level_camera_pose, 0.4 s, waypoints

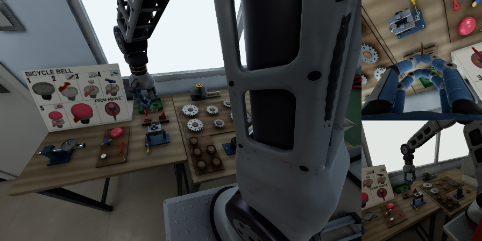R -153 354 435, 0 100 0, -99 -1 13, 0, tips 19 -6 145, 18 6 146, -18 6 145, -18 -4 145. Base. Camera 504, 0 73 68, 100 0 0
R462588359500600500401499513000t500500500i500500500m500500500r500500500 B500500500

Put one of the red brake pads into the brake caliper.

R462586351499600500415499447000t500515492i500478487m500479488r500522487
